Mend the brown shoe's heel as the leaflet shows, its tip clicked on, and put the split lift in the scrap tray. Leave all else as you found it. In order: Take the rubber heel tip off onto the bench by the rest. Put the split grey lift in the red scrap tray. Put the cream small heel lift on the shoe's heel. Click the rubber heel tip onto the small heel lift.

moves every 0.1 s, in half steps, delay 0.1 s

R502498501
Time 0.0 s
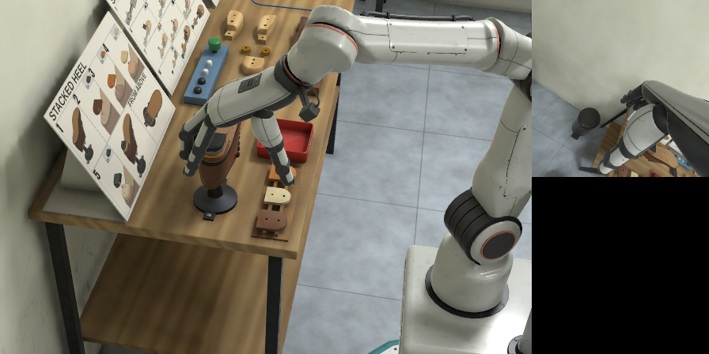C541 R499743524500600500401500515137t521485675i530648677m506649678r482650673l460647646e626709556

hold
Ri501500500m501500500r500485502l500497502
Ri503500500m502500500r501441491l502469509
Rm503500500r502416458l509424494
Ri503501500r503429424l511413454
Rr501467433l506445432
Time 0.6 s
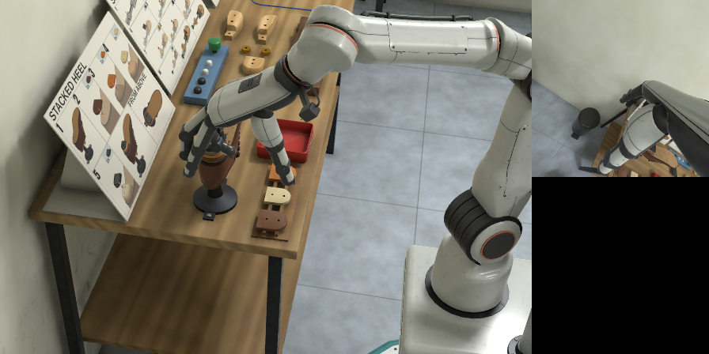C541 R499743524501600500401500515137t521485675i533648677m508649678r484573647l466589650e626709556

Rr501494465l502484452
Rr501500492l499503479
Ri500499500r501501498l501501494
R498504511500504500500t500506502i500494501m500494500l501501495
R495510527500514500500t500511502i500489501m500488500
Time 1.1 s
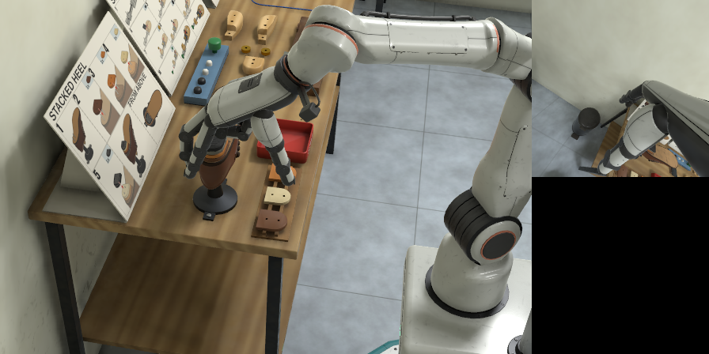C541 R499743524500600500401500515137t521484675i534645678m509649678r486557595l469555586e626709556

R492516549500524500500t500511501i500493499m500488500
R488522569500534500500t500511500i500496498m500488500
R487524583500542500500t500509499i500494498m500488500
R483526593502548501500t500511500i500489500m500488500
R481526599502550501500t500512500i500488500m500488500
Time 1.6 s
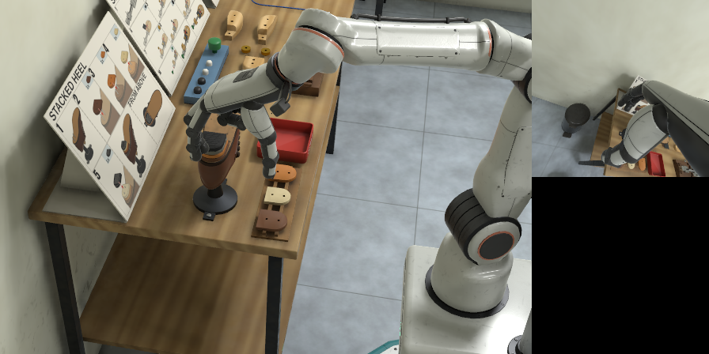C541 R496748540501600499410501544107t522502677i533631678m509629678r486557594l470555585e625709556

R481526599503550500500t500512500i500488500m500490500
R481526599503550500500t500505500i500498500m500498500r500500499l500500499
R482526598503550500500t500516499i500492500m500492499r500500496l500501497
R481528599503550500500t500502500i500498500m500498500r500499500l501500500
R482528598503550500500t500508500i500494500m500494500r500500499l501500500
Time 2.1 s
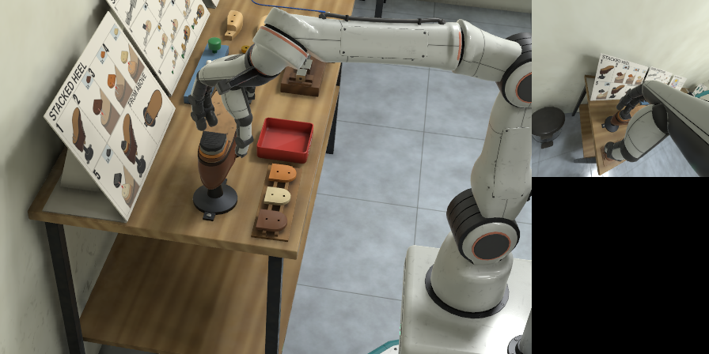C541 R491756567500600498440501580077t522520676i534617678m509617677r486557592l469556583e618709553

R482530598503550500500t500495500i500501500m500502500r500500502l501499502
R482534598503550500500l500500501
R482540595503550500500
R482546592503552500500t500498500
R485552579504548498500
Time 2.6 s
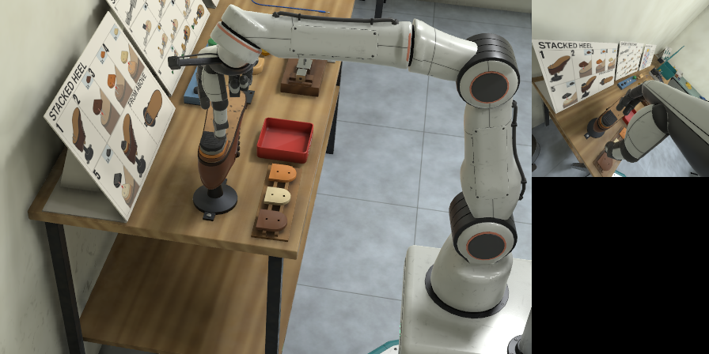C541 R486765593499600498483502598080t521517676i534617678m509617677r486557594l470555585e602710554

R488558563504542498500
R493552542503534500500
R499540520503524500500
R500524506503512500500
R502510501
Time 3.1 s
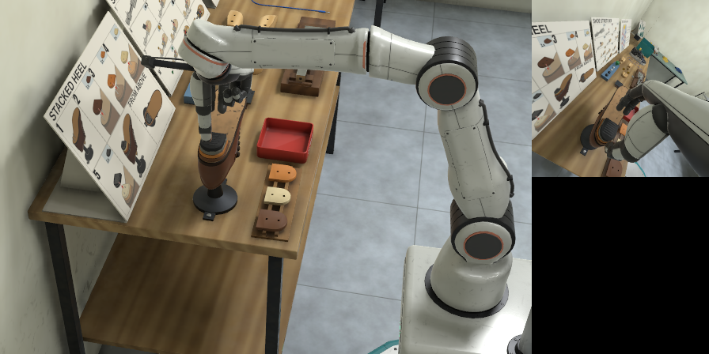C541 R483778605500600500515500599080t521516676i534617678m509617677r486557594l470555585e587714557

R502500501500500500500
R503498500
hold
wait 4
R504496501
hold
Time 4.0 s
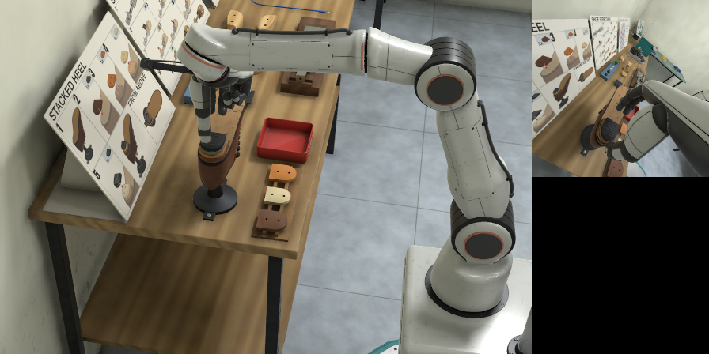C541 R483779605500600500515500599080t521516676i534617678m509617677r486557594l470555585e586714557

hold
hold
R503510500t500504500i500497500m500497500
R503522500499502502500t500505500i500495500m500495500
R503532503t500505500i500495500
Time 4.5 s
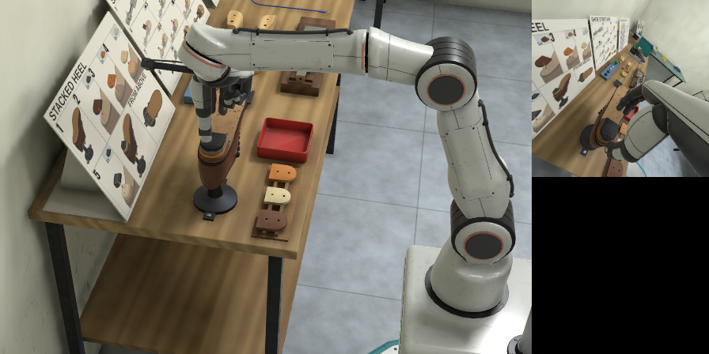C541 R484780605500600500515500599079t521517676i533617678m509617677r486557594l470555585e586714557

R503536503500502500500t500504500i500495500m500495500
R503534500t500504500i500495500m500496500
R503526500i500495500m500496500
R502516501499500502500t500504500i500495500m500496500
R502506501t500504500i500495500m500496500
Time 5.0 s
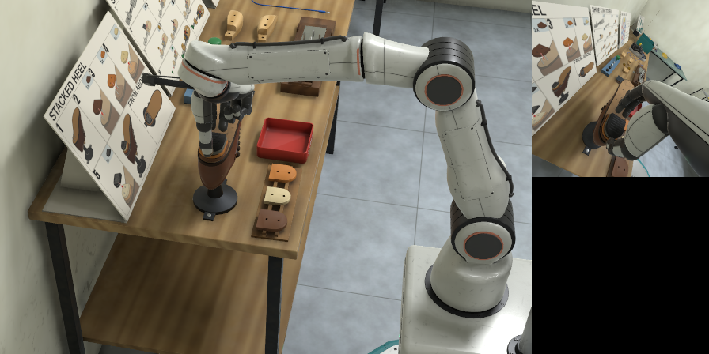C541 R484789605500600499517501599064t522523676i533608678m509609677r486557594l470555585e585714558

R504502501i500495500m500496500
Rt500504500i500495500m500496500
Rt500504500i500495500m500496500
Ri500499500m500496500
Rt500499500m500496501
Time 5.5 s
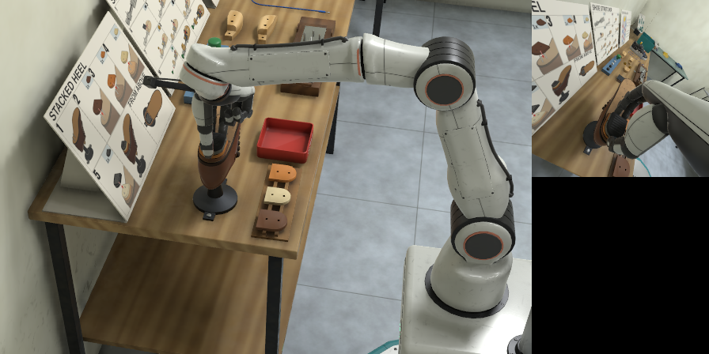C541 R484790606499600499517501599054t522528677i534602678m509603677r486557594l470555585e586714558

Rt500501499i500498499m500501500
R500496500t500515497i499491498m500495498r500500498l500500498
R501490498t502529494i499485497m500489496r500500496l501500496
R503482500t503537491i498481496m500484495r500500496l501501496
R504468501r500500496l501501496
R511460502t503536490i498479495m499483494r500500496l501501496
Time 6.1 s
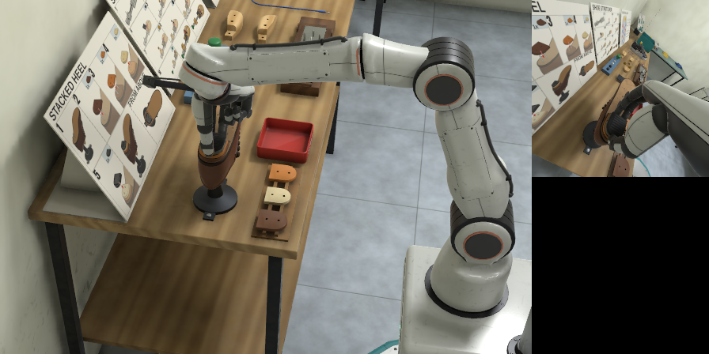C541 R484789605500600499517501599049t521531676i534601678m509601678r486557590l470556581e586714558

R538478508r500500496
R564492518r500501496l500501497
R583506529r500501496l500501497
R589520537
R587534543t504536490r499501496l500501497
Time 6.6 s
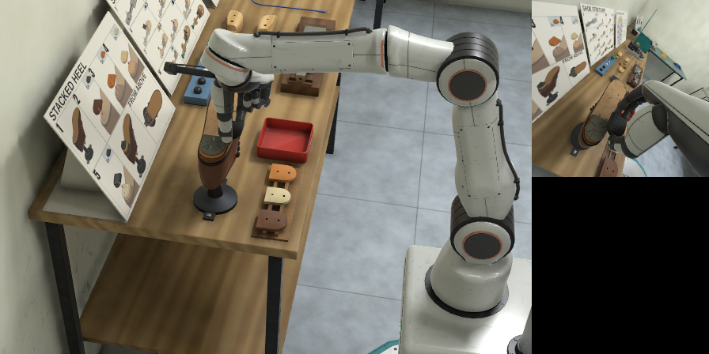C541 R495785609499600499517501599049t521531676i534600678m509601677r486558584l470558576e597711557

R583540545501500498500
R574548545
R569554546501500498500i497480495r500502498l500501499
R562562545
R554568544
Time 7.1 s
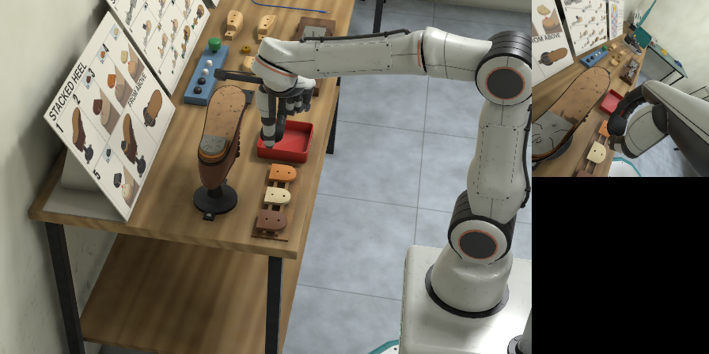C541 R517797621499600498516502599049t521531676i534600678m509601677r486559580l469559573e612709555

R537572537
R518568528
R501552517
R495536509
R495518503
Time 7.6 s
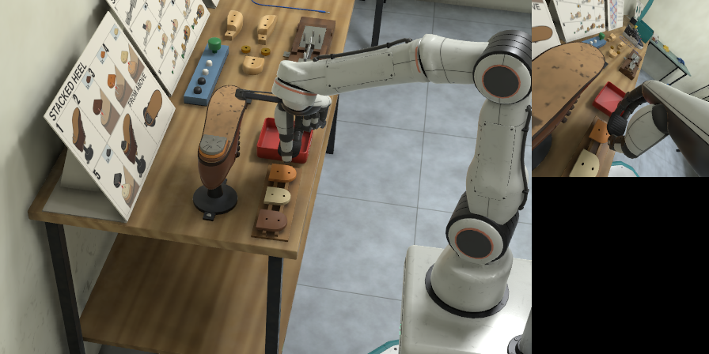C541 R525814630499600498516502599049t521531676i533600678m508600677r486560580l469560573e611709556

hold
hold
R501498498500498500500
hold
hold
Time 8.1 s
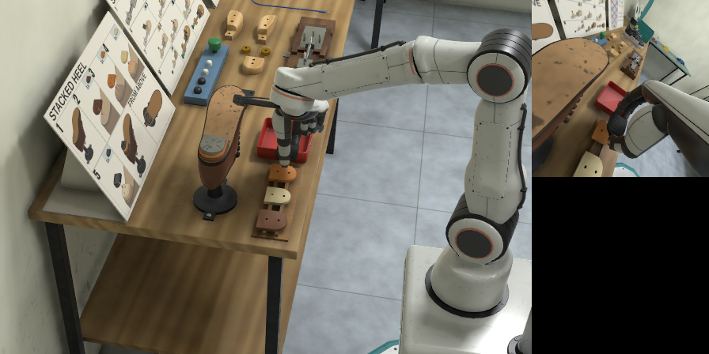C541 R524817630499600499516501599049t521531676i533600678m508600677r486560580l469560573e609709557

hold
R497514495
R493530489
R492542488
R494542492502498501500
